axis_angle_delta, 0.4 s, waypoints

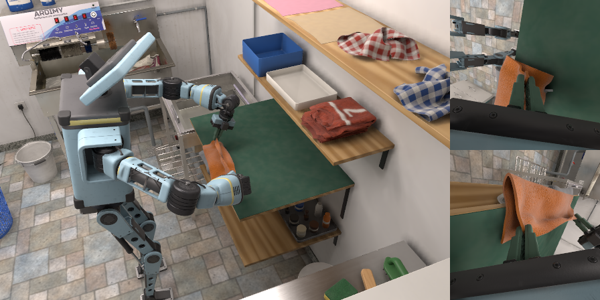R 478 -215 925, 1 78 -63, -41 58 71, 3. L 498 88 952, -42 0 -91, 91 0 -42, 5. Base. Camera 157 -1357 2092, 20 75 -64, 95 -30 -5

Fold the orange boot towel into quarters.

right position: 0.2 0.0 -0.1; rotation: -0.21 0.79 -0.58 1.7; gripper: 0.0
left position: 0.3 0.0 -0.2; rotation: -0.26 0.97 0.00 0.7; gripper: 0.6
base: 0.0 0.0 0.0
